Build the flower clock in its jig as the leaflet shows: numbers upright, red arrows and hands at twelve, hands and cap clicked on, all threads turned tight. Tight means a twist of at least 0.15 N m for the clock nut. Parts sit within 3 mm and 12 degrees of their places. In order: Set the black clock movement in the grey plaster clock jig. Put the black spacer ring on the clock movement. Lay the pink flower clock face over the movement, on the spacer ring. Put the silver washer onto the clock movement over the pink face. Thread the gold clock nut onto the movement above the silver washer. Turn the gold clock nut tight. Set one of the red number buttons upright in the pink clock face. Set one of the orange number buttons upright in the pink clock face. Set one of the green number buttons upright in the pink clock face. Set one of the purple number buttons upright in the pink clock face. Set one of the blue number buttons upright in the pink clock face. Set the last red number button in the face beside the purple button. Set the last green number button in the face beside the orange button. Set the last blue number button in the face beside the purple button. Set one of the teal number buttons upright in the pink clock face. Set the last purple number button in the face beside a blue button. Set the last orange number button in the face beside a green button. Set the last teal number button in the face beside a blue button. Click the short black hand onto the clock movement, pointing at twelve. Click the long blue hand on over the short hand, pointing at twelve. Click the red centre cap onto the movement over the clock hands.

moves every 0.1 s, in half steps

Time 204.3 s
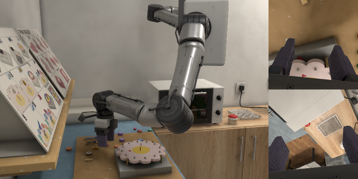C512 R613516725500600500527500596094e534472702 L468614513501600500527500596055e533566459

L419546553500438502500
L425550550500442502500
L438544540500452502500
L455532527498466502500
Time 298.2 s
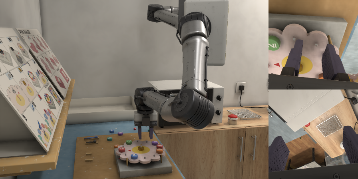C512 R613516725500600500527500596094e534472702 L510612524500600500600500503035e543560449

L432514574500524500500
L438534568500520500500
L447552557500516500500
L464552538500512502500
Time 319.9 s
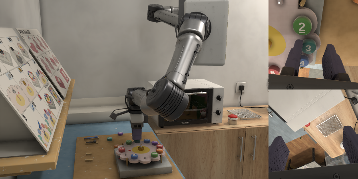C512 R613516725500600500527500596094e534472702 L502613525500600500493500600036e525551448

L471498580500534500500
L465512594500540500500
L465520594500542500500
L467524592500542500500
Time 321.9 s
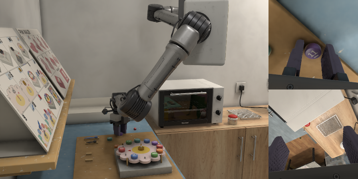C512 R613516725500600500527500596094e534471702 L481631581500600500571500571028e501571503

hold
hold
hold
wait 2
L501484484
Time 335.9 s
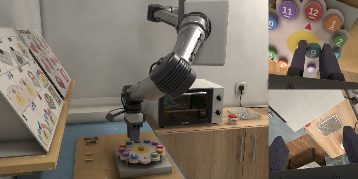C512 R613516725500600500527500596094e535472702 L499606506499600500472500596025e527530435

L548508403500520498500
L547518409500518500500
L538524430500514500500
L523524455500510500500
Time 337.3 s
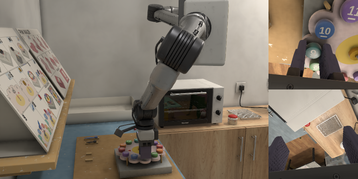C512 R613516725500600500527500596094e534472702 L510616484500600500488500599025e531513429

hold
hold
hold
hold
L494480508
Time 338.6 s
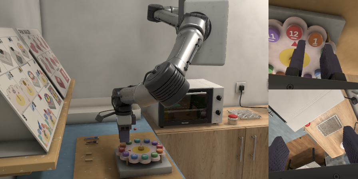C512 R613516725500600500527500596094e534472702 L487610512500600500486500599028e523540442

L433522584
L435526582500498502500
L435528580500496502500
L435530580
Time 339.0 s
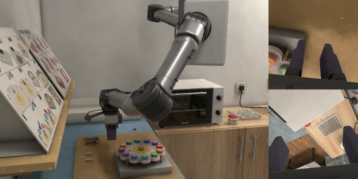C512 R613516725500600500527500596094e534472702 L473616530500600500484500599028e513557460

L435530582500498500500
L435530582500498500500
L438530578
L450524563500498502500
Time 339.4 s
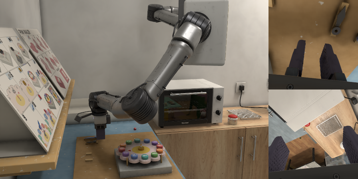C512 R613516725500600500527500596094e534472702 L459622548501600500483500598028e504565481

L462516544
L481508521
hold
hold
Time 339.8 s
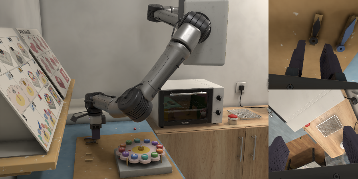C512 R613516725500600500527500596094e534472702 L454624554500600500482500598028e501566488

hold
L500500500
L496508500
L492518498
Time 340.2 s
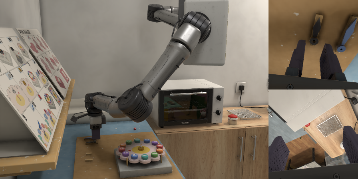C512 R613516725500600500527500596094e534472702 L453625554500600500482500598028e501566488

L490524499
L494524498500502500500e496500506
L498520500500502500472
L498510500
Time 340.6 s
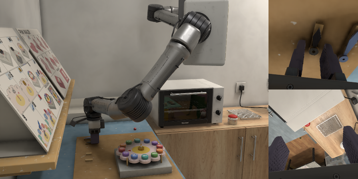C512 R613516725500600500527500596094e535472702 L452630553500600500483500598028e501567490

hold
L500500500
hold
hold
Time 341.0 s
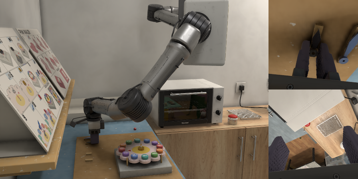C512 R613516725500600500527500596094e534472702 L452630553500600500483500598015e501567490

hold
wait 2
L512484491
L525466479
L544462457
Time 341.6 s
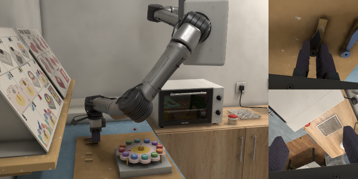C512 R613516725500600500527500596094e535472702 L454627551500600500483500598015e502566486

L561464440
L570466434
L572466434
L572466434
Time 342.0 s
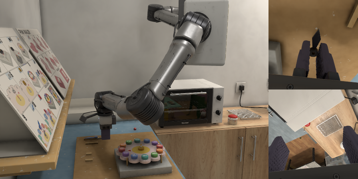C512 R613516725500600500527500596094e535472702 L467620540499600500483500598015e510562468

L572466434e537454418
L572468432
L572472432
L574478432
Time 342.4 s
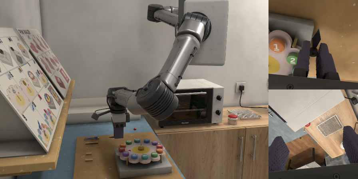C512 R613516725500600500527500596094e535472702 L485612523500600500483500598015e519551450

L574482432
L574486432500502500500
L570490434
L557494447
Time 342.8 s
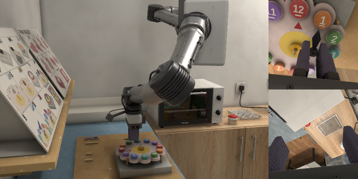C512 R613516725500600500527500596094e535472702 L501608508499600500483500599015e528534437

L542498464500500498500
L521500483
hold
hold
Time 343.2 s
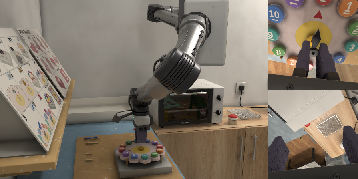C512 R613516725500600500527500596094e535472702 L506608503500600500483500599015e530527433

hold
L500512500
L502522498500498500500
L502526500
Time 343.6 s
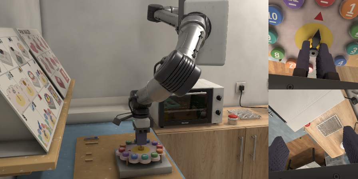C512 R613516725500600500527500596094e534472702 L507611503500600500483500598015e530529434

L500522500
L498512500
L500504500
hold
hold
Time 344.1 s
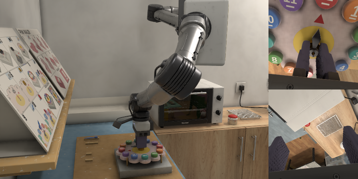C512 R613516725500600500527500596094e534472702 L507614503500600500483500598015e531531434

L500506500
L500512500
L500516500
L500520500
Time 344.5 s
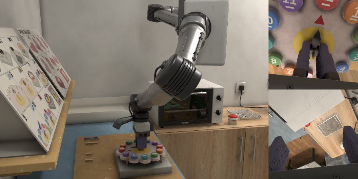C512 R613516725500600500527500596094e534471702 L506615503500600500483500598015e531532435

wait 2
L500516500
hold
L500514500
L500506500
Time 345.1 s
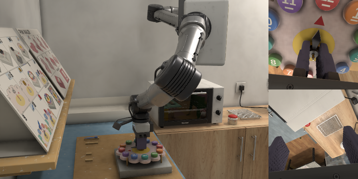C512 R613517725500600500527500596094e534472702 L506615503500600500483500599015e531532435

L500498500500500500513
hold
hold
hold
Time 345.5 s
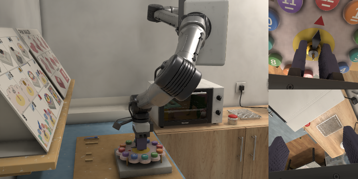C512 R613516725500600500527500596094e535472702 L506615503500600500483500599028e531532435

L500498500
hold
hold
hold
L498478502
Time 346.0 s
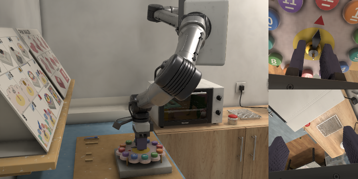C512 R613516725500600500527500596094e534472702 L506615503500600500483500599028e531532434

L492458508
L474464530
L453484557
L440504576
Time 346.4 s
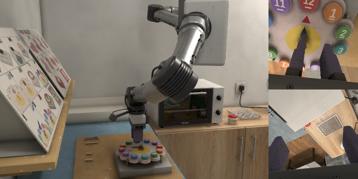C512 R613517724500600500527500596094e534472702 L503608507500600500483500599028e528535437

L434514580e460588566
L435520580e456580575
L433522580
L435524580
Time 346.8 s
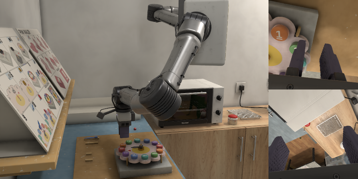C512 R613516725500600500527500596094e534471702 L488611525500600500483500599028e519553453

L434524580
L434524578
L434524578
L435524580
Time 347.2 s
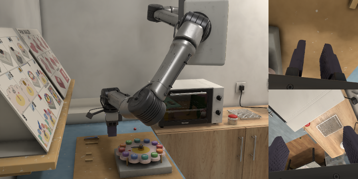C512 R613516725500600500527500596094e534471702 L474617542501600500483500599028e510564472

L435524580
L436524578
L438524574
L449518561
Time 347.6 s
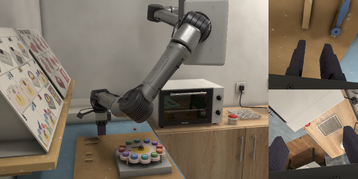C512 R613516725500600500527500596094e534471702 L460622560501600500483500599028e501568493

L464512544
L481508521
hold
hold
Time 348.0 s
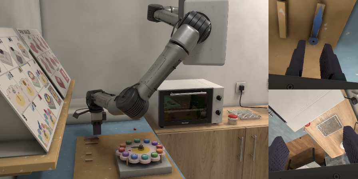C512 R613516725500600500527500596094e534471702 L453624568500600500483500599028e498568501

hold
L496512498
L490522497e496498504
L492526498e496500506
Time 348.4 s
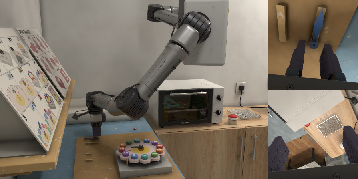C512 R613516725500600500527500596094e534471702 L452627567500600500483500598028e498568501

L496522500500500500472
L500514500
L500506500
hold
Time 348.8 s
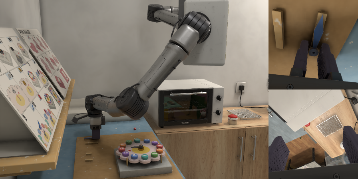C512 R613516725500600500527500596094e535472702 L451630567500600500483500598016e498568502

hold
hold
hold
hold
L509484489
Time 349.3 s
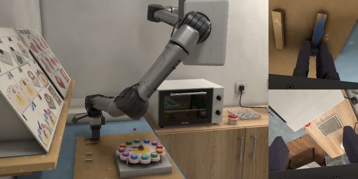C512 R613516725500600500527500596094e534472702 L451630567500600500483500598015e498568502

L521470475
L539466452
L554468435
L564470426
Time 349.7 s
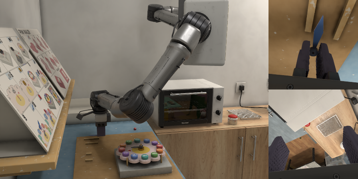C512 R613516725500600500527500596094e534472702 L461622556500600500483500598015e502568489

L566470426
L564468426
L564470426500498500500e535468412
L564470424
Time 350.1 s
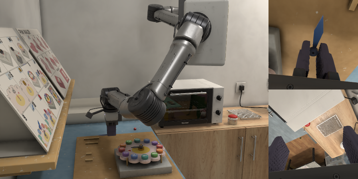C512 R613516725500600500527500596094e535472702 L475615540499600500482500598015e511563469

L564472424
L564476426
L564480426
L564482424
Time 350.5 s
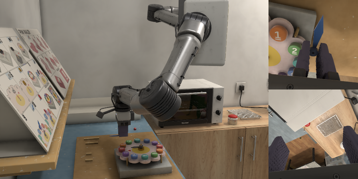C512 R613516725500600500527500596094e535472702 L489610523499600500482500598015e520552451

L566484422
L566488424
L562494428
L549498441
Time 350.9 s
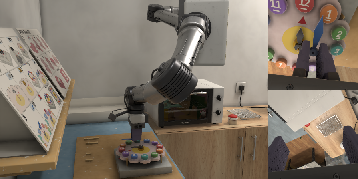C512 R613516725500600500527500596094e535472702 L503608507499600500482500598015e528534436

L536500458
L517500479
L506500496
hold
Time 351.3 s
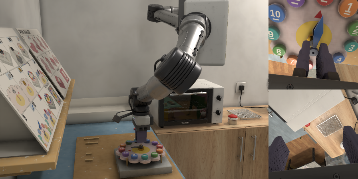C512 R613516725500600500527500596094e535472702 L506608503500600500482500598015e530527433

hold
L500508500500498500500
L500516498
L502518500
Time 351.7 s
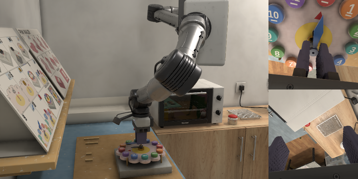C512 R613516725500600500527500596094e534472702 L506610503500600500481500598015e530528433

L500514500
L500508500
hold
L500500500
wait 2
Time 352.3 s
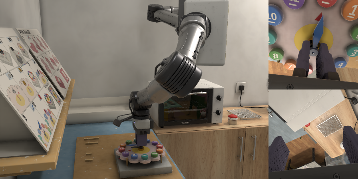C512 R613516725500600500527500596094e534472702 L506612503500600500481500598015e531530434

L500506500
L500514500
L500516500
L500518500
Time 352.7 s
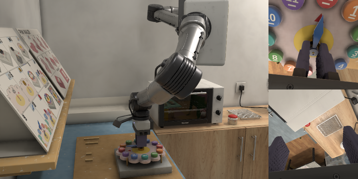C512 R613516725500600500527500596094e534472702 L506613503500600500481500598015e531530434

hold
L500518500
hold
hold
L500506500
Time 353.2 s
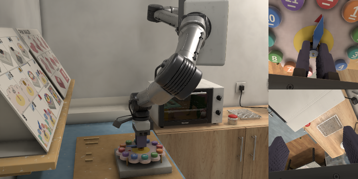C512 R613517725500600500527500596094e534472702 L506613503500600500481500598015e531531434

L500498500500500500513
hold
hold
hold
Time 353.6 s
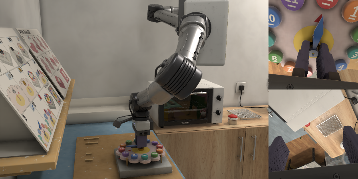C512 R613516725500600500527500596094e535472702 L506613503500600500481500598021e531531434

L500498500
hold
hold
hold
L500480508
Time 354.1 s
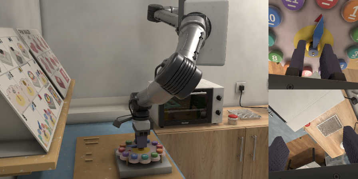C512 R613516725500600500527500596094e535472702 L506613503500600500481500598028e531530434

L499462524
L495474558
L495500592e483598555
L496518610
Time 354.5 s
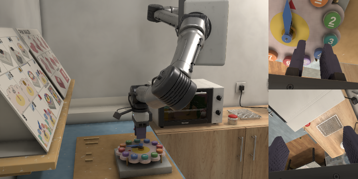C512 R613516725500600500527500596094e534472702 L506609518500600500481499598028e529541439

L494522611
L496524608
L496524610
L496524610
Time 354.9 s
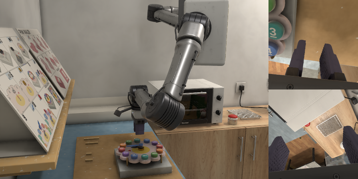C512 R613516725500600500527500596094e534472702 L505614542500600500481500598028e525564460

L494522609500502500500
L494522607e478554605
L494524609e478544605
L496524610
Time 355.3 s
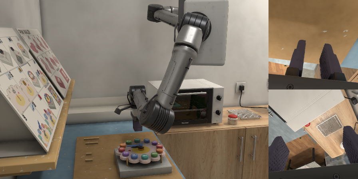C512 R613516725500600500527500596094e534472702 L503619566500600500482500598028e520576483

L496522608
L496522608
L494524609
L496524608e490508605
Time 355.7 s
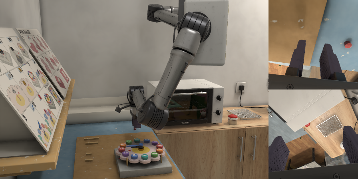C512 R613516725500600500527500596094e534472702 L503624590500600500482500598028e519582507

L496522602
L495516584
L497512560
L500506530500502500500
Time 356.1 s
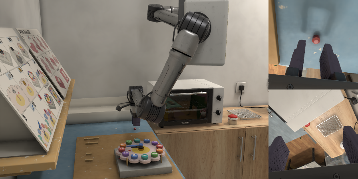C512 R613516725500600500527500596094e534472702 L502628607500600500482500598028e518582526

hold
hold
hold
L494528498
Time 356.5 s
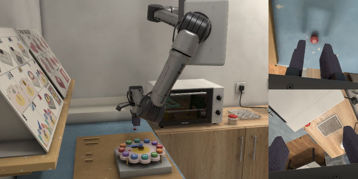C512 R613516725500600500527500596094e534472702 L502628607500600500483500599028e518582527

L488550499500500500472
L492538496
L498514500
hold
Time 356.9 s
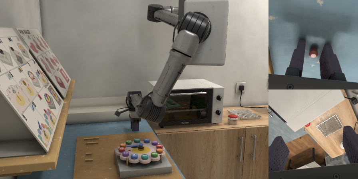C512 R613516725500600500527500596094e535472702 L500635607500600500483500599028e518582527

hold
hold
hold
hold
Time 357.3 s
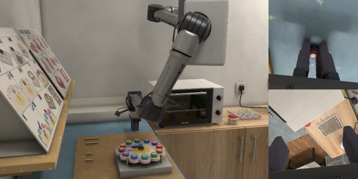C512 R613516725500600500527500596094e534472702 L500635607500600500483500599014e518582527

hold
L501484482
L502468460
L502466430e494500426
